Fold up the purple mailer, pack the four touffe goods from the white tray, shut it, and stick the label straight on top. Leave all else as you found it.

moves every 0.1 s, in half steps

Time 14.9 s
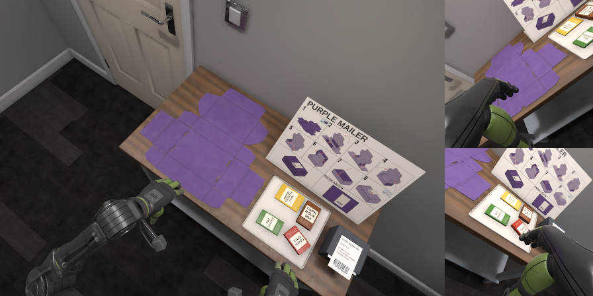C566 R549708238500600500561500579096t515488623i521606624m504606625r487607622l472604602e599655177 L472697289500600499440500420096t515512623i521394624m504394625r487393622l472396602e406692238

R500498498 L502498498
R500492498 L502492498
R499478496e498480500 L499476496e500482500
R501462496e498464500 L499460496e500468500
R502454498e498458500 L502452498e500458500
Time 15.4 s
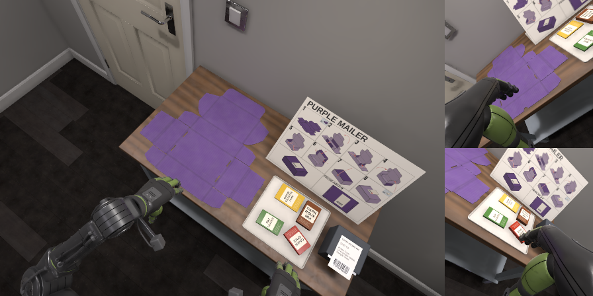C566 R549702238500600500561500579096t515488623i521606624m504606625r487607622l472604602e599651177 L472691289500600499440500420096t515512623i521394624m504394625r487393622l472396602e405688238

R502458498e498462502 L502458498e500462500
R500468498e499468504 L500468498e502474498
R499486496e497482505
L501496496
hold
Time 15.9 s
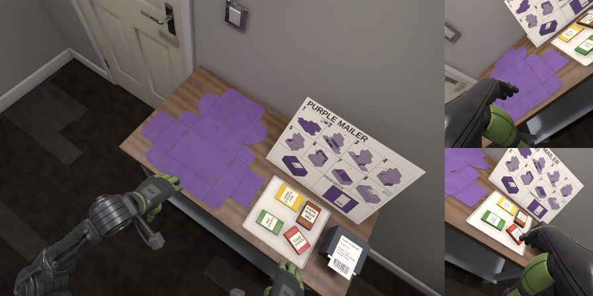C566 R549698238500600500561500579096t515488623i521606624m504606625r487607622l472604602e599644177 L472686289500600499440499420096t515512623i521394624m504394625r487393622l472396602e406682238

hold
hold
hold
B500503500
B500509501
B500516501
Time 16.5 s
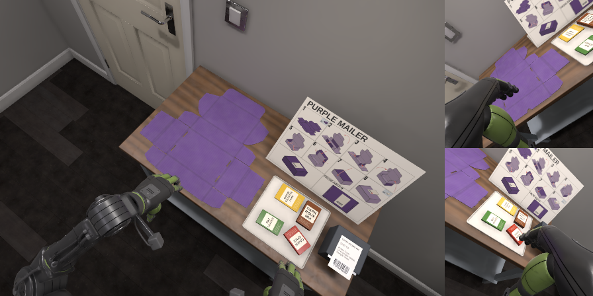C566 R548697238499600500561500579096t515488623i521606624m504606625r487607622l472604602e598645178 L472686290500600499440500420096t515512623i521394624m504394625r487393622l472396602e404681239

B501522501
B501528502
B501534502
B500539502
B500543502
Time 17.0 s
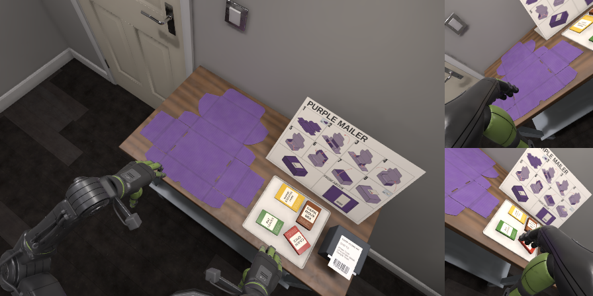C566 R534697249500600500561500579096t515488623i521606624m504606625r487607622l472604602e585644189 L457686300500600499440499420096t515512623i521394624m504394625r487393622l472396602e391682248

B501547503
B501551503
B501553503
B501556503
B501558504
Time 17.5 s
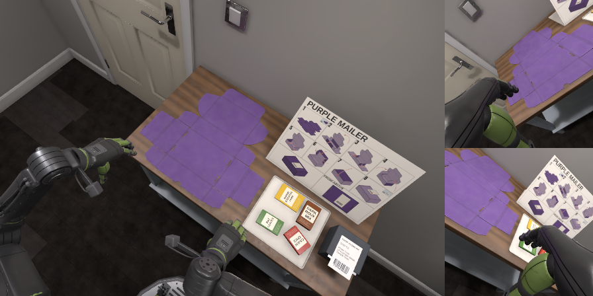C566 R510697267500600500560500580096t515488623i521606624m504606625r487607622l472604602e562644208 L433686317500600499441499419096t515512623i521394624m504394625r487393622l472396602e367682265

B501558504
B501558504
B501558503
B501557503
B501554503
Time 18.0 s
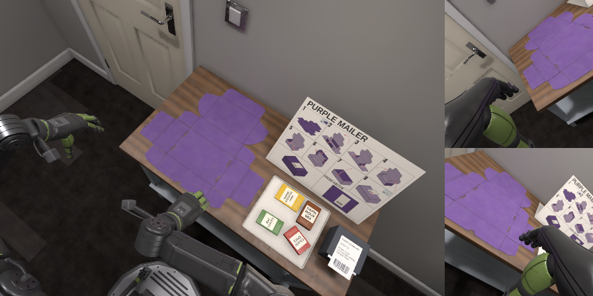C566 R483697287500600500559500581096t515488623i521606624m504606625r487607622l472604602e535644228 L405686336500600499442500418096t515512623i521394624m504394625r487393622l472396602e340681283

B501552503
B500548503
B500544503
L501496496 B501540503
B501535502
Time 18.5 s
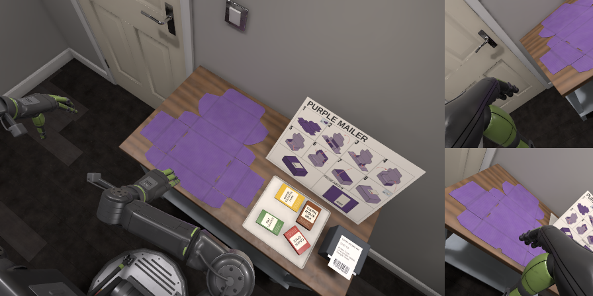C566 R460697303500600500558500582096t515488623i521606624m504606625r487607622l472604602e514644245 L382686351500600499443500418096t515512623i521394624m504394625r487393622l472396602e317681297

B501529501
B500524501
B500518501
B500511501
B500505501
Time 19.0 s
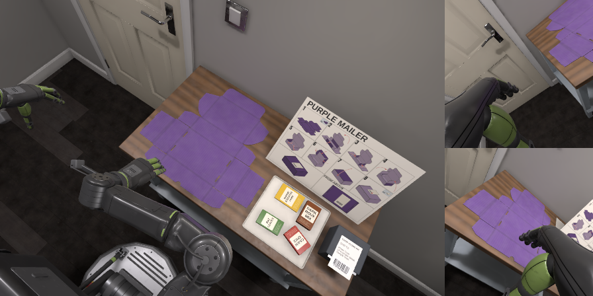C566 R450697310500600500557500582096t515488623i521606624m504606625r487607622l472604602e504644252 L371686358500600499444500417096t515512623i521394624m504394625r487393622l472396602e307681304

hold
hold
hold
hold
R498498498
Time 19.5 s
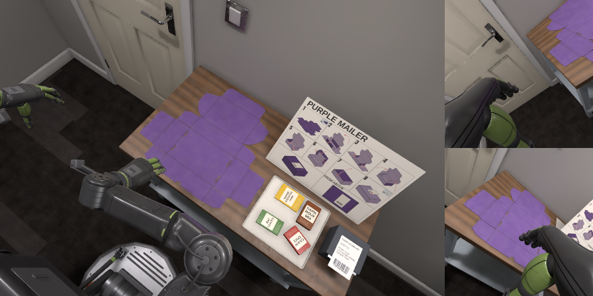C566 R450697310500600500557500582096t515488623i521606624m504606625r487607622l472604602e504644253 L371686358500600499444500417096t515512623i521394624m504394625r487393622l472396602e307681304

R497498496500500502500
R495502495499502508500
R489506494498506516500e504508499
R478510491496510527500e506506497
R468512489494512539500e509510495
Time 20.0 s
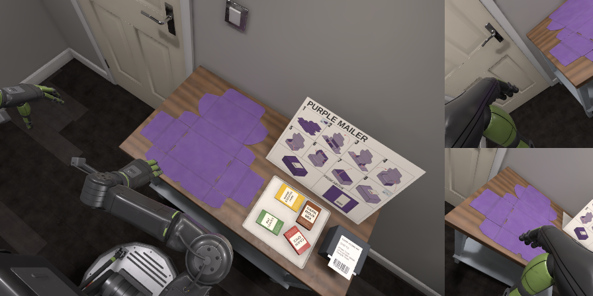C566 R446699310487599498560509579096t515488623i521606624m504606625r487607622l472604602e505646252 L371686358500600499444500417096t515512623i521394624m504394625r487393622l472396602e307681304

R458512488493516548500e515514492
R450506487490522558500e515518492
R443498486486528567500e521528489
R441486486480536574500e522530487
R440472491476542582500e522530485
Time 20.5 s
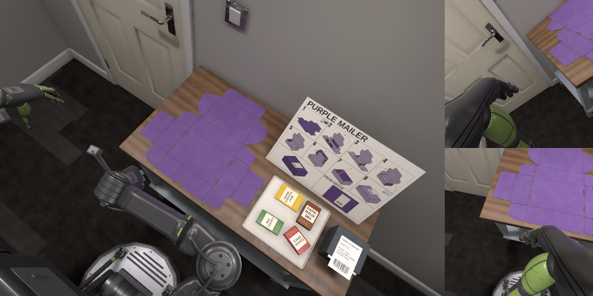C566 R430699307434575498559553561096t515488623i521606624m504606625r487607622l472604602e510652249 L371686358500600499444500417096t515512623i521394624m504394625r487393622l472396602e307681304

R443456498471548589500e525530480
R454440505463554594500e529534476
R470424517456558599500e528538474
R490414530451562604500e526538472
R516408542445564607500e526542470
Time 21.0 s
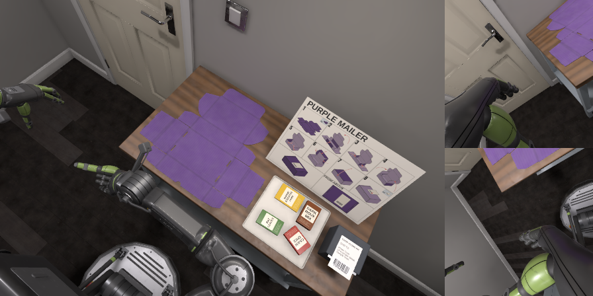C566 R418679312405499531503599511096t515488623i521606624m504606625r487607622l472604602e518661242 L371686358500600499444500417096t515512623i521394624m504394625r487393622l472396602e307681304

R544408552438564612500e527540466
R575416560434562615500e525538464
R604432564434560617500
R631448566436560616500
R650474561440558616500
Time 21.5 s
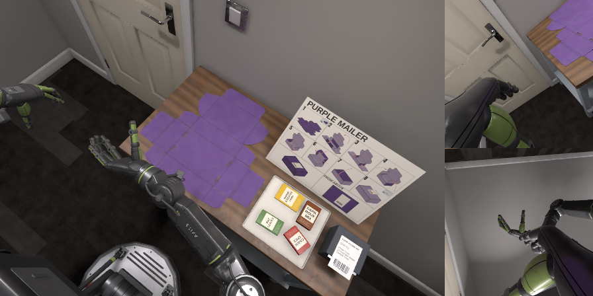C566 R443657331471464589410542488096t515488623i521606624m504606625r487607622l472604602e524671232 L371686358500600499444500417096t515512623i521394624m504394625r487393622l472396602e307682304

R663494551449558610500
R669516538456558601500
R669536524461558593500
R663554508466558582500e509528466
R654568492468558571500e507530467
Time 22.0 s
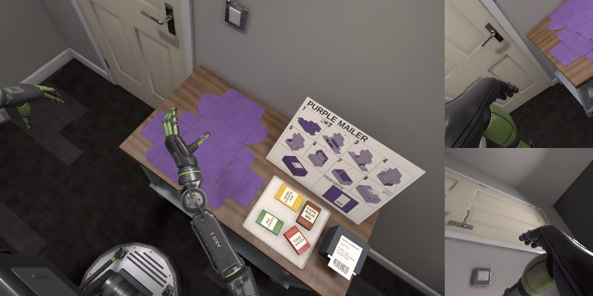C566 R492665341539512591420456540096t515488623i521606624m504606625r487607622l472604602e528679221 L371686358500600499444500417096t515512623i521394624m504394625r487393622l472396602e307682304

R638580478469556563500
R622584466470552557500
R603582457473548548500
R584578453474542542500
R566570452477536538500
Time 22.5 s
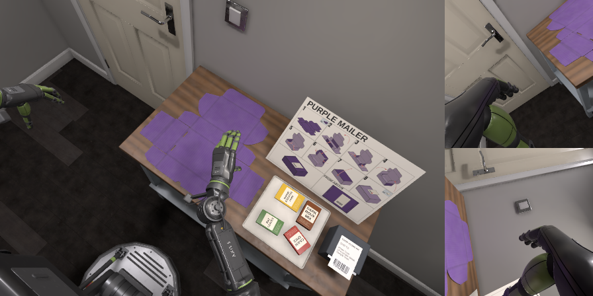C566 R524690331556560557477445580096t515488623i521606624m504606625r487607622l472604602e530683213 L371686358500600499444500417096t515512623i521394624m504394625r487393622l472396602e307682304

R552558454480532531500
R539548460483526523500
R526534468486518518500
R517522475490512512500
R508510487495506505500
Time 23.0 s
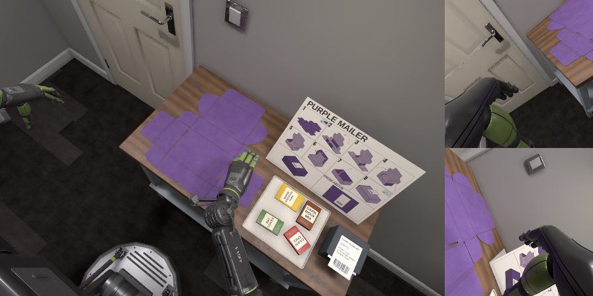C566 R533703321550579535507456589096t515488623i521606624m504606625r487607622l472604602e531684209 L371686358500600499444500417096t515512623i521394624m504394625r487393622l472396602e307682304

R503502493
hold
R500498498
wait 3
R501496496
R501496494
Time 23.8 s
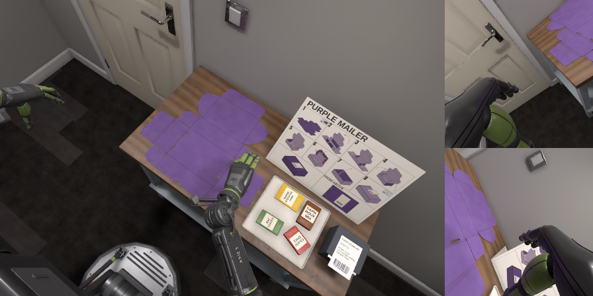C566 R534704321550579534507456590096t515488623i521606624m504606625r487607622l472604602e531685209 L371686358500600499444500417096t515512623i521394624m504394625r487393622l472396602e307682304

hold
hold
R507504507t500502501i500498501m500498500r500498500l500498501 L521504505504502499500t500498501i500502501m500502500r500502500l500502501
R513510518t500512501i500488501m500488500r500488500l500491505 L542510514508506501500t500489501i500512501m500512500r500512500l500509505
R518516528t500511501 L555516518512506500500r500512500l500508504
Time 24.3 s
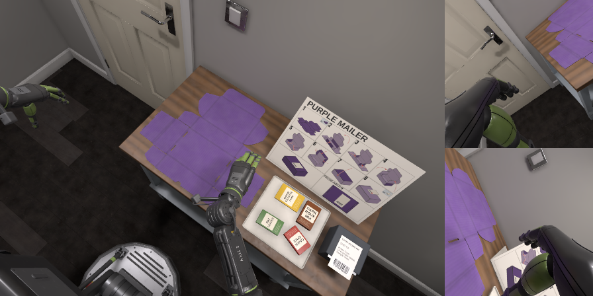C566 R535705322550579534507456590096t515491624i521602625m504603625r488603622l472602604e530685210 L376688360500600502442502419096t515509624i521398625m504397625r488397622l472398604e307678304

R521516531t500513500i500488500m500488500r500488500 L562520521514506498500t500487500i500512500m500512500r500512500l500507503e515490520
R521518531t500512500i500489500m500488500r500488500l501490503 L568522524514508498500t500488500i500511500m500512500r500512500l501511503e546538538
R524520537t500513500i500488500m500488500r500488500l501489502 L581524529516510498500t500487500i500512500m500512500r500512500l500513502e569564546
R529522544t500514500i500488500m500488500r500488500l500488501 L593528531518510499500t500486500i500512500m500512500r500512500l500512501
R529524544t500512500i500489500m500488500r500488500l500491500 L596528532520510499500t500488500i500511500m500512500r500512500
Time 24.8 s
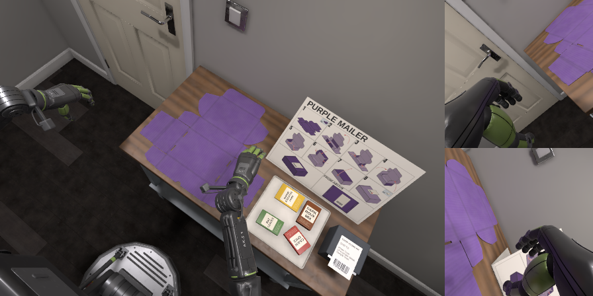C566 R542711334550579534507457590056t515512624i521582625m504583625r488583622l473584610e527687219 L397695368501599516436513425056t515489624i521418625m504417625r488417622l473419610e320687314

R526524543t500510500i500488500m500488500r500488500l499490500 L596528532520512499500t500490500i500512500m500512500r500512500l500508499
R526524541t500509500i500488500m500488500r500488500l500488500 L594528533520512499500t500491500i500512500m500512500r500512500l500509499
R521526533t500509500i500494500m500495500r500495500 L592530533520510499500t500491500i500506500m500505500r500505500l500509500
R513532518t500502500i500495500m500495500r500495500l500496500 L592530533520510499500t500497500i500505500m500505500r500505500l500505500
R507538507t500503500m500497500l500498500 L592530533518512499500t500497500m500503500
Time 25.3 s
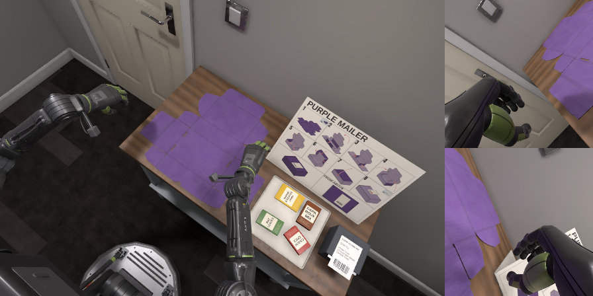C566 R548719344550579534508456590029t515525624i521568626m504570625r488570622l472570609e521689229 L423703379504594533428526435029t515475624i521432626m504431625r488430622l473430609e341698320

R502538500t500502499i500497499m500498499 L592530533518512497500t500498499i500503499m500502499
R499538496t500501500i500499500m500498500 L590530533520510497500t500499500i500501500m500502500
R500536498t500505499i500497499 L590532533520510499500t500496499i500503499
R500532498t501511498i500494499m500496500 L590532535520510499500t501489498i500506499m500503500
R500526498t500501500i500501500m500499500 L590532535520510497500t500499500i500499500m499500500
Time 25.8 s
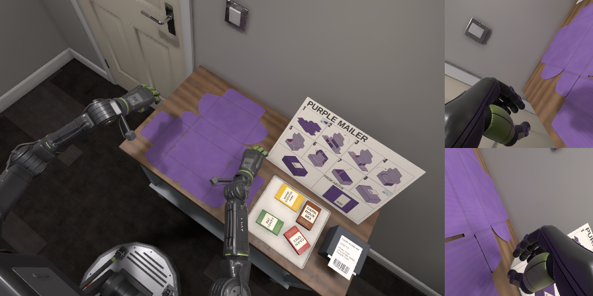C566 R549730344550579535508456590020t515530624i521563625m504566625r488567622l472569609e518695230 L450712389509587548422536449020t515471623i521437625m504434625r488433622l473431609e362703322

R497522496m500501500 L588534536518510497500m500499500
R497514496m500502500 L582536533518510499500
R500508498 L569540526516508498500
L539554517510506499500
Rt500498501 L513564508
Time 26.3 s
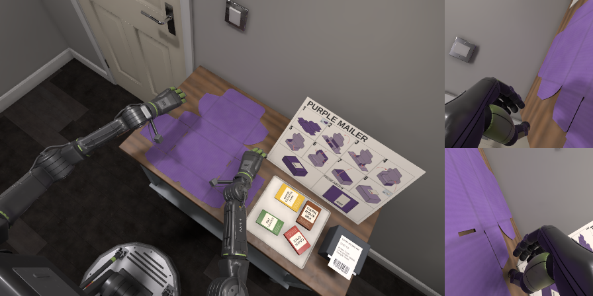C566 R549734344550579535508456589022t514529624i521566625m504566625r488567622l472569609e517697230 L471723397515580559418543462023t515472624i521434625m504433625r488433622l473431609e379704320

Rt501497501 L501562504
L498548500
Rt501496501 L496534501
Rt502496501 L498522498
L498514498
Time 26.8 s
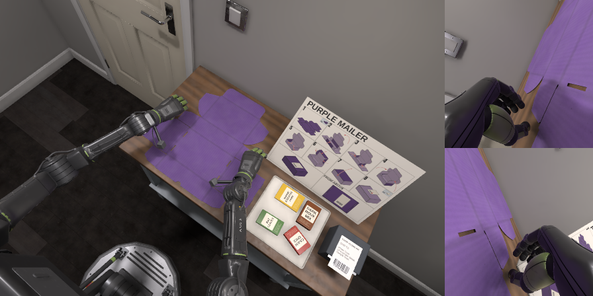C566 R549734345550579535508456589022t514529624i521566625m504566625r488567622l472569609e517697230 L471735397515579559418544462023t515472624i521434625m504433625r488433622l473431609e381708317

Rt502495501 L498508498
L498504498
Lt500501501
Rt502494501 Lt501502501
hold
R499502494 L496502499
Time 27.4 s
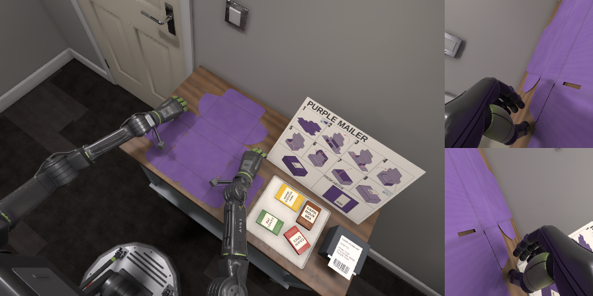C566 R549734345550579535508456589023t514529624i521566625m504566625r488567622l472569609e517697230 L471736397515579559419544462022t514471624i521434625m504433625r488433622l473431609e381708317

R495502491t502494501 L493502495t501503501
R489500483t502494501e508500487 L488500486t502504501
R482500472t503493501e513502476 L482498472
R476498461 L474498461t502505501
R468500450 L467498452t502505501
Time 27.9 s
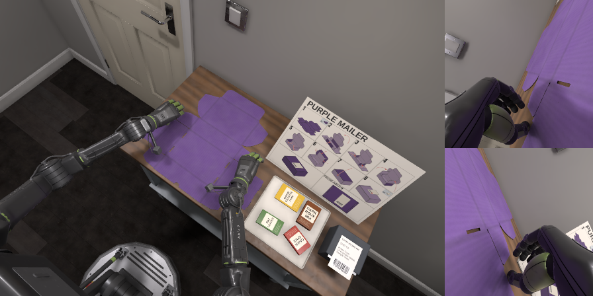C566 R544733338550579535507456589025t516526624i521566625m504566625r488567622l472569609e520697224 L467736391515579559419544462023t515472624i521434625m504433625r488433622l473431609e376712315

R464502445t502495501 L462500447
R461502443500500502500 L461500443e447524484
R461502441t501496501 L461502443t501504500
R461502441 L461502443
R464502445t501497501 L464502445
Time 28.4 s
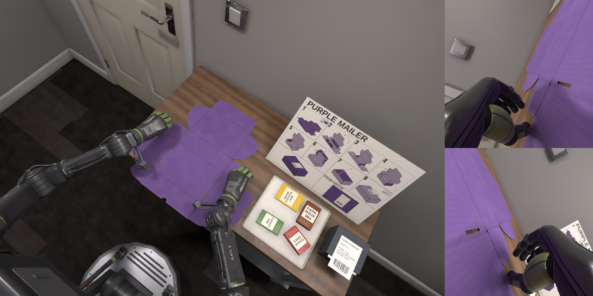C566 R534733323550579535507456589026t515526625i521566625m504566625r488567622l472569609e523702210 L456735376515579559419544462024t515473624i521434625m504433625r488433622l473431609e361719310

R469502454e507502467 L469502452
R476502463t502498501 L474502463
R482502474 L482502476
R489502483t501498500 L490500485
hold
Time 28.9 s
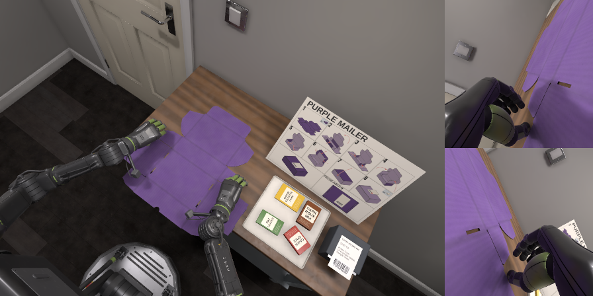C566 R529733316550579535507456589024t515527625i521566625m504566625r488567622l472569609e524702203 L452735369515579559419544462025t515473624i521434625m504433625r488433622l473431609e354722306

L497502496
hold
Lt502503501
R500494498500502500500 L498494498t501497501i500504500m500505500r500505500l500505500
R502474502500502502500 L499478496
R505456507499506510500t500490500i500509500m500508500r500508500l500508500 L504462487499500496500t500495500i500504500m500505500r500505500l500505500
R514450510498516529500t499481499i500521500m500516500r500519500l499520500 L512462458497502490500t500493499i500505500m500505500r500505500l500505500
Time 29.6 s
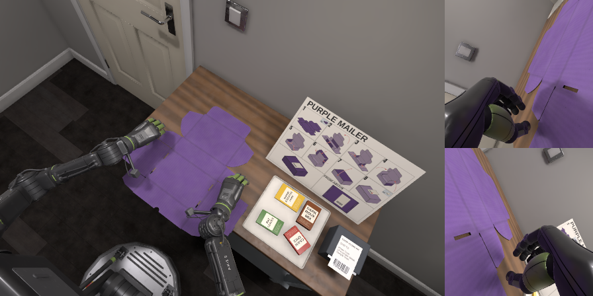C566 R530729317548581533511457589029t516523625i521568625m504568625r488568622l472570609e525700205 L452731368516579559419544461017t516470625i521438625m504438625r488437622l473436609e354721307

R516458510497526549500t499476499i500527500m500522501r500521501l499525498 L518474429494504487500m500505500r500505500l500505500
R517468508495532561500m500519501r500516500l500518497 L521486408493502483500t500495500i500505500m500505500r500505500l500505500
R519478507494536568500t500490500m500514500r500512499l501508497e501476536 L522494400493502481500t500496500i500505500m500505500r500505500l500505500
R521482507494538572500m500507499r500507499l501503499 L521496398493504481500t499496500i500505500m500505500r500505500l500505500
R521486505494540572500 L521498398491504481500t499496500i500505500m500506500r500506500l500505500
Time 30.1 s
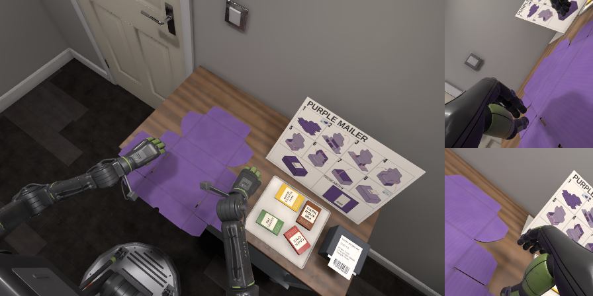C566 R534722319502598522557481580080t515500624i521594625m504594626r487594622l472594608e526694213 L458728343530579553426554461003t515463624i521445626m504445626r487445622l472443609e355730295

R519488503494538572500 L521498396491504481500t500496500i500505500l500504500
R519488503494538570500 L521498398493504481500t500496500e510534432
R518488501494538570500 L521498398493504481500t500498499i500502499m500501499e510530428
R518490501494538570500 L521498398491504479500t501487495i499508497m500504498e510528420
R516492502494538570500 L522498400491502481500t503475489i499514494m500507497e510524416
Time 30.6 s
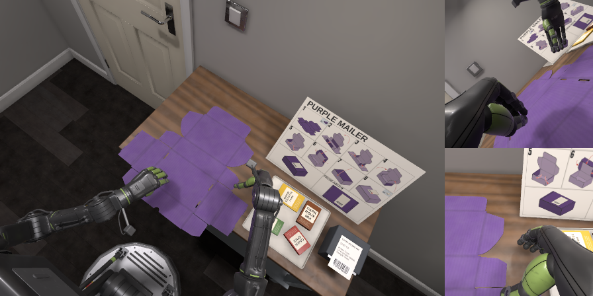C566 R537719320446580526577534554080t515499624i521594625m504594625r487595622l472595607e524692222 L464727315546576545436564458000t515459624i521449625m504450625r488449622l472447609e358739274

R514492502494538570500 L519506410493502483500m500506497e503514435
R514494500494538570500 L513522435494502487500t502486494i499509496m501503498e488506461
R512496500492538570500 L505538465t501497499i498504499m501500500
R510496501492538570500 L500542486500502498500t500502500i498502499m500499500
R506498501494538568500 L500540498
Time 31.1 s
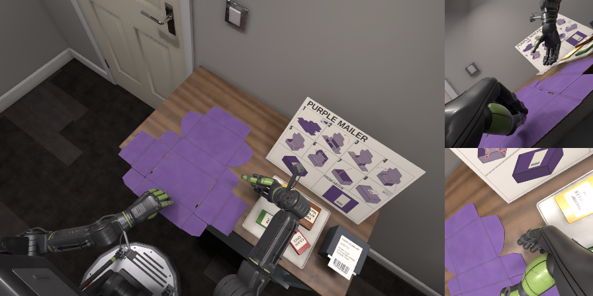C566 R541716322419532548549583527080t515499624i521594625m504594625r487595622l472595607e521688230 L468734300554573542442568456000t515456623i522448626m504451625r488449622l472447609e355741261

R502506502495534561500 L498532502
R493516505495528549500 L498524502i500502499
R483526511496516527500 L498522502
R476530516499506510500 L498514502
R470516518501502504500 L498506500m501501500
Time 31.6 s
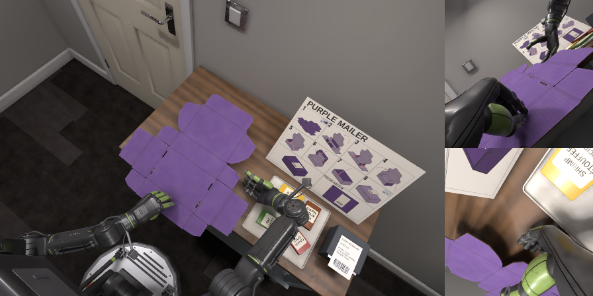C566 R540719324423504564519597517080t515499624i521594625m504594625r487595622l472595607e518691233 L468741300554573542441568456000t515456623i522448626m503450625r488449622l472447609e354741259

R463504522502500502500
R448498530504500501500
R438498535505500505500 Lt500499500i499504499
R440496533507500507500 Lt501488495i498509496m500504498
R449496528507500509500 L498496500t502486494i498511496
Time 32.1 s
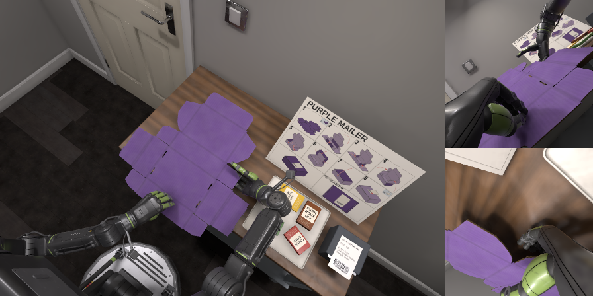C566 R526720333424497564514597521080t515499624i521595625m504594625r487595622l472595607e513698234 L468741300554573542442568456000t515456623i522448626m504451625r488449622l472447609e354741259

R464498517507500507500 L498492500t502484493i498512495m500505497
R475496510505500505500 L498488500t503484494m500504498
R488496504503500504500 L498478498t503481492i498514494m501505497
L500470500t504479490i498515493m501506497
L505462509t505476488i498517492m501507496
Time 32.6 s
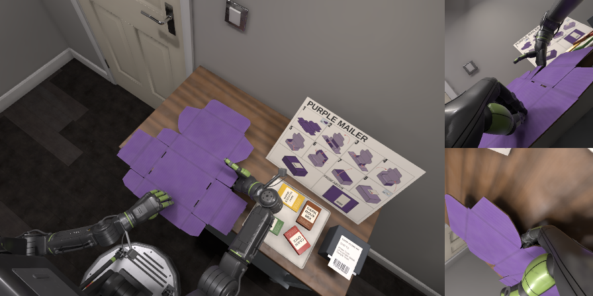C566 R521720336424491564509596525080t515499624i521595625m504594625r487595622l472595607e511701235 L468737300554573542441568456000t514454622i520448626m504451625r488449622l472447609e355741261

L515460522500498498500t505473486i499520491m500508496e530498540
R498498498i500499500 L531470544500492498500t506470483i500522490m501509495e544494562
L541480561500490498500m501509495e550486580
L546484568502490498500t505478488i497518492m501507496e555484569
L542492563502490500500t505476486i497519491m500508496e552486541
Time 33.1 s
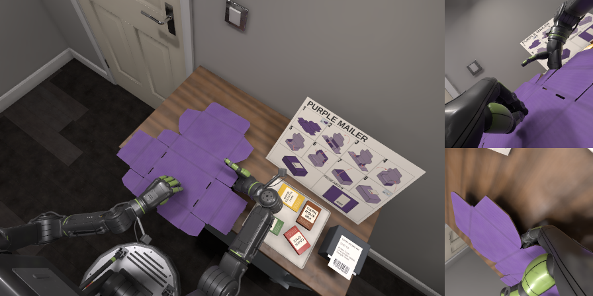C566 R521720336424491564509596525080t515499624i521595625m504594625r487595622l472595607e511701235 L478730314552572545445569453000t514451622i522448626m504451625r488449622l472447609e367739277

L528506542502492500500t504483491i498515494m501506497e535494515
L515518522t503491495i500511496m501503498
L503528508t501497497i500507497m500502499
L498528502t500503500i497502499m499500500
L498526498t500501500i498504499m500502500r500502500l500501500
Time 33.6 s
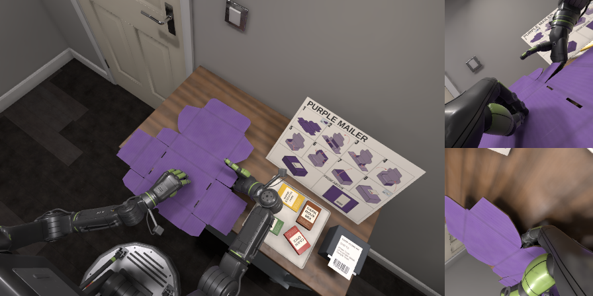C566 R521720336424491564509596525080t515499624i521595625m504594625r487595622l472595607e511701235 L482735320551572548447570451000t514453621i523449626m504451625r488449622l472447609e371739277

Ri500499501 L498524498m500503500r500504500l500504500
Ri500498501 L498524500498498500500t501499500
Ri500497501m500498500 L498524500
Rm500497500r500498500
Rr500497500 Lt502499501i498506498m501504499
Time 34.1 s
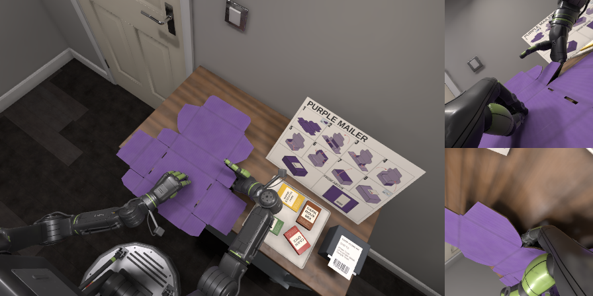C566 R521720336424491564510596525082t515499624i521596626m504597625r487597621l472596607e511701235 L483737320551570549448571452000t514453621i523448626m503449626r488453622l472451609e371739275

Ri500496500m500496500
Rr500496501
R496494501501498496500t500491499i500506500m500506500r500505501l500507496 L498522502
R492488497506498485500t500488499i500508500m500510501r501510501l501508496e509508480
R485484492510496474500i500507499m500511500r501510500l501509495
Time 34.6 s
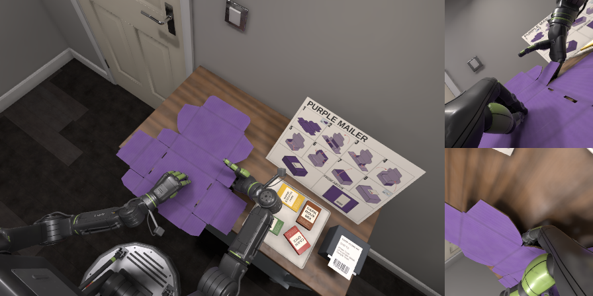C566 R520720336423494564515595527096t515492624i521603625m504603625r487603622l473599605e511702233 L482737320551570549448571452000t514451622i522447626m503449626r488453622l472451609e371739275

R476478485517492461500i500504498m500507500r501506500l500507496
R471474480521490450500m500503500r500502500l499507496
R467474481524490446500i501500500m500499500r499499500
R469478478527488448500l499503498
R472490476530482453500
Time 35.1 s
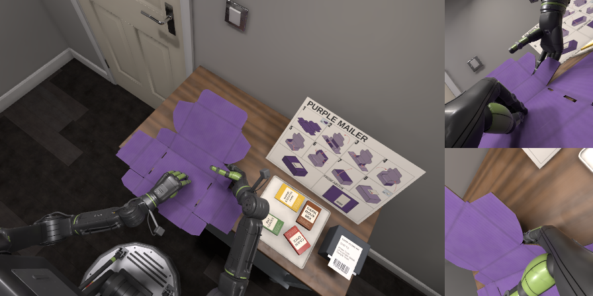C566 R513715330421518559551573546096t515488623i520608623m504608625r487607622l472608600e514709220 L482737320551570549449571452000t514451622i522447626m503449626r488453622l472451609e371739275

R476500473534478455500i502497501m500499500l499500500
R477506469536474456500
R479510467536472458500i502496501l499499501
R479512469535470461500i502496501
R482512472531466461500l500499500
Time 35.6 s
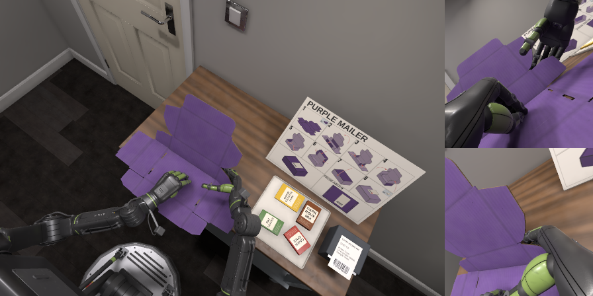C566 R509718321420534549559530575096t515487623i520606624m504607625r487607622l471607601e513716207 L483738320551571549448571452000t513451622i522447626m503449626r488453622l472451609e371739275

R487512478523458464500l500498501
R493514483517452465500l501498501
R496512486515448465500i503500500
R496512486515448467500
R498512486513448468500
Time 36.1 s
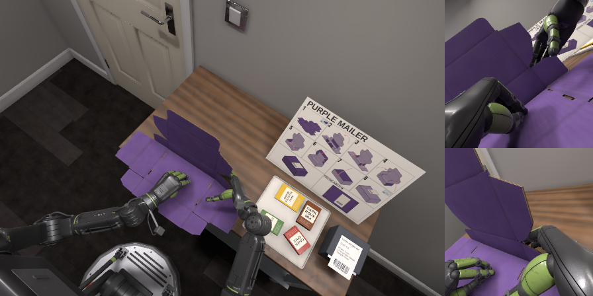C566 R509722316419554524528499596096t515488623i521603625m504607625r487607622l472604602e515713211 L482738320551571549448571452000t513451622i522447626m503449626r488453622l472451609e371739275

R502510486513450466500i502502499
R506508487513450464500i501503499 Lm501505498
R510508488511450464500
R510508488511450464500i500502499
R508508489513452464500
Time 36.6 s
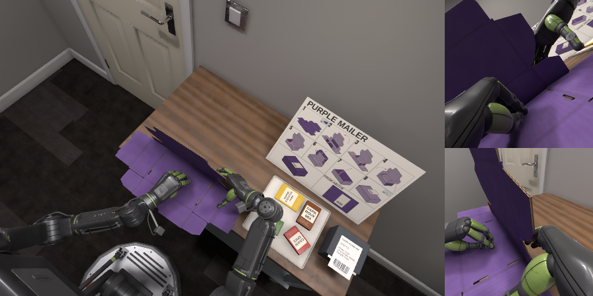C566 R512724312437578499480485597096t515488623i522609623m504607625r487607622l472604602e517703223 L482738320551571549448571452000t513451622i522447626m503449626r488453622l472451609e371739275

R501512490515452465500
R495516491514454470500i500496502
R491518491511462476500
R493516491508472483500i500495502
R493512495503484492500i501495502 Lt502500500
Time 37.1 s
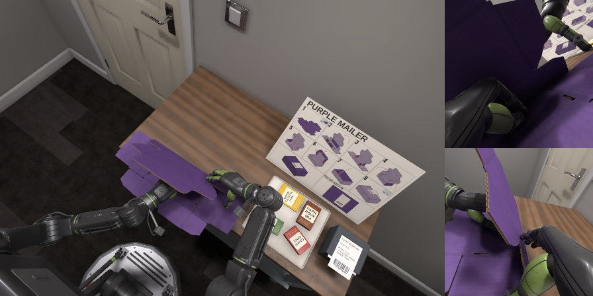C566 R512727311461592493444482581096t515487623i521608623m504607625r487607622l472604602e516698229 L482738320551571549448571452000t513451622i522447626m503449626r488453622l472451609e371739275

hold
Ri501496501
hold
Ri500497501
hold
